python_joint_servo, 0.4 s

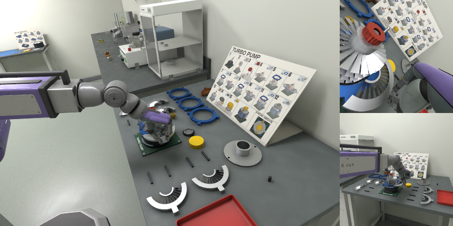R joints 28 84 49 -5 -44 -16, 618 -307 86, -5 -25 -97, 97 -24 1, 0, tips 16 35 121, 16 59 122, 7 33 70, -8 29 64, -17 31 57. Torso joints 689. Base. Camera 401 -760 516, 41 73 -54, 83 -54 -11
arm.servo_j([0.481, 1.464, 0.049, -0.082, -0.765, -0.285])
arm.gripper.move(0.000)
arm.move_thumb(0.016, 0.035, 0.121)
arm.move_index(0.016, 0.059, 0.122)
arm.move_middle(0.007, 0.033, 0.070)
arm.move_ring(-0.008, 0.029, 0.064)
arm.move_little(-0.017, 0.031, 0.057)
torso.move(0.689)
base.move(0.000, 0.000, 0.000)

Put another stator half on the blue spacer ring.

arm.servo_j([0.482, 1.457, 0.048, -0.081, -0.758, -0.286])
arm.move_thumb(0.023, 0.075, 0.095)
arm.move_index(0.025, 0.018, 0.098)
arm.move_middle(0.007, 0.033, 0.071)
arm.move_ring(-0.008, 0.030, 0.063)
arm.move_little(-0.016, 0.031, 0.057)
